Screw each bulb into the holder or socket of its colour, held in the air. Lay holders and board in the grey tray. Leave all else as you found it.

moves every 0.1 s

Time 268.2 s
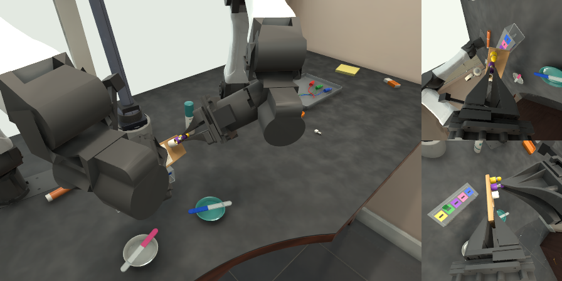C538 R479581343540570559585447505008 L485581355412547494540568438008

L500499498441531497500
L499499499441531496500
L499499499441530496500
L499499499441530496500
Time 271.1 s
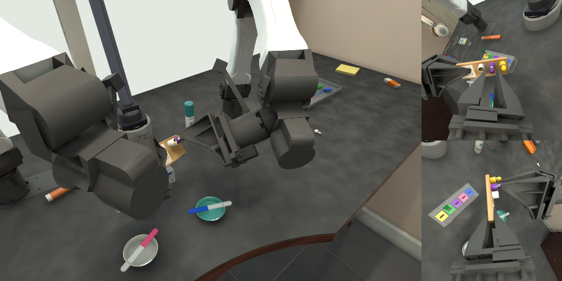C538 R479581343540570560585447505008 L485581355412546494529564572020

L500500499557470504500
L500500499557470504500
L501500499556470504500
L501501499556470504500
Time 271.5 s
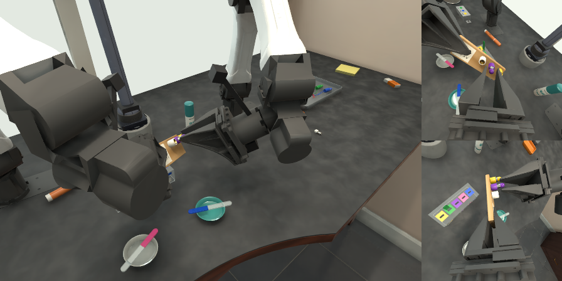C538 R479581343540570560585447505008 L485580355411546494491497600020

L500501499557470504500
L500501500548475503500
L501501500532483502500
L501501500517491501487
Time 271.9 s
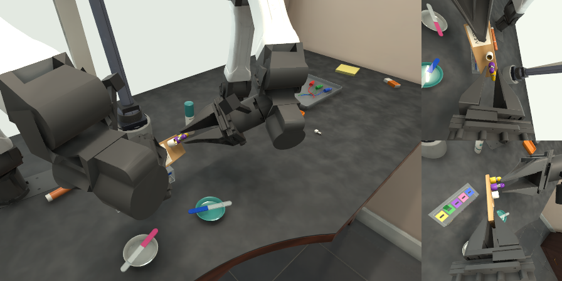C538 R479581343540570560585447505008 L485580354412546494466446577020

L501500500507496500500
L500500500
hold
L500500500489506499500
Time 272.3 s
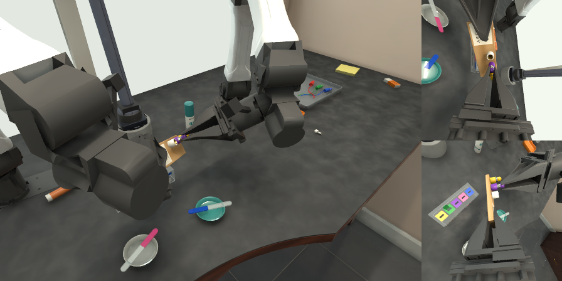C538 R479581343540570560585447505008 L485580354412547493465444575009

L500500500469517498497
L499500501452526496505
L499500501444530496500
L500500500442530496500
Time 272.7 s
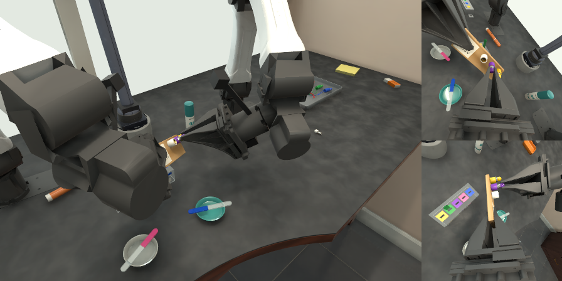C538 R479581343540570560585447505008 L485581355412547494493500600009

L500500500442530496500
L500500500442531496500
L500501500442531496500
L500501500442531497500
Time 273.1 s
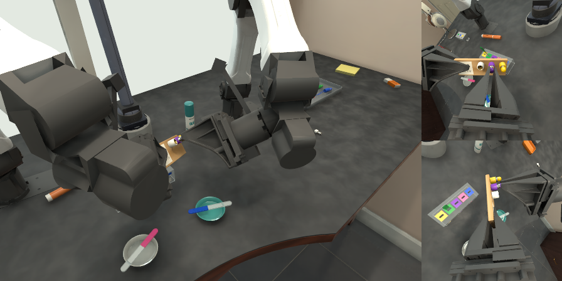C538 R479581343540570560585447505008 L485581355412547494531567567009

L500500499442531497500
L499500499441531496500
L499500499442531496500
L499500499441531496500
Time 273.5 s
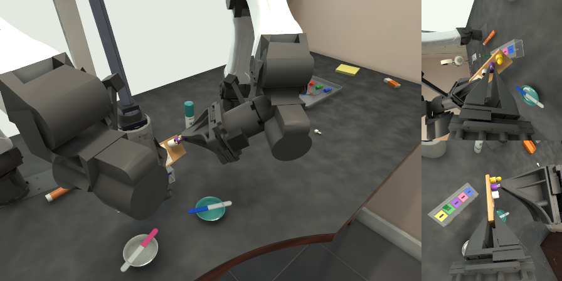C538 R479581343540570559585447505008 L485581355412547495547587488009

L500500499441531497500
L500500499441531497500
L499500498441531496500
L499499498441530496500
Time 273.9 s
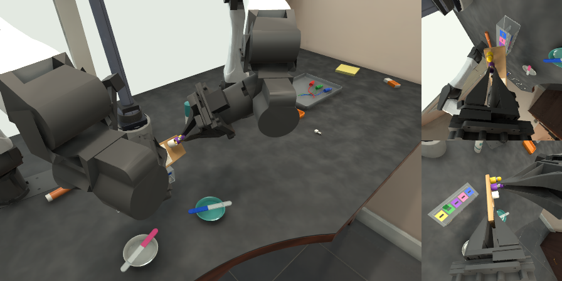C538 R479581343540570559585447505008 L485581354412547494530546416009

L499499499441531496500
L500499499441531496500
L500499499441531496500
L499499500453525497500
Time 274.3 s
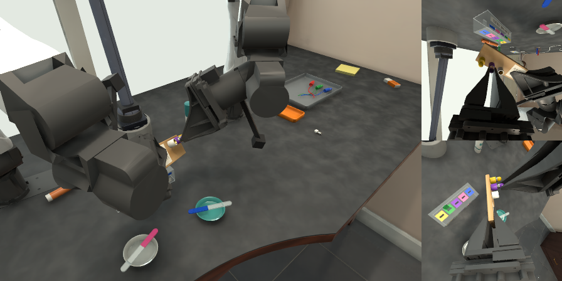C538 R479581343540570560585447505008 L485581354412547494492473404009

L499499500473514498500
L499499500490505500500
hold
hold
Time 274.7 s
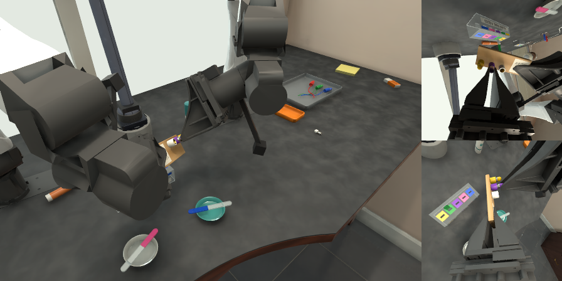C538 R479581343540570560585448505008 L485581354412547494485459410009

L499499500500500500512
hold
hold
hold
L500500500511494501500
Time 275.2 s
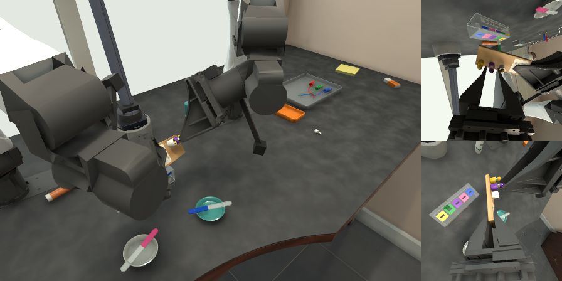C538 R479581343540570560585448505008 L485581354412547494485460410021

L500500500531484503500
L500500500548475504500
L500500501556471504500
L499500502557470504500
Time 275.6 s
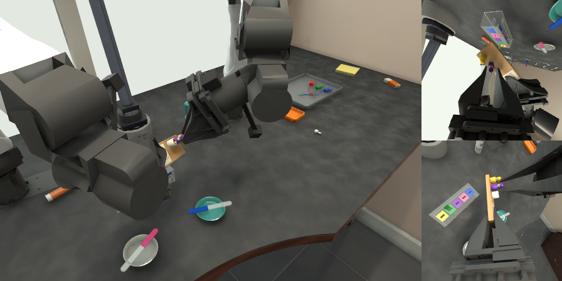C538 R479581343540570560585448505008 L485581354412547494516518403021

L499500502558470504500
L499500501558470504500
L500500500558470504500
L500499500557470504500
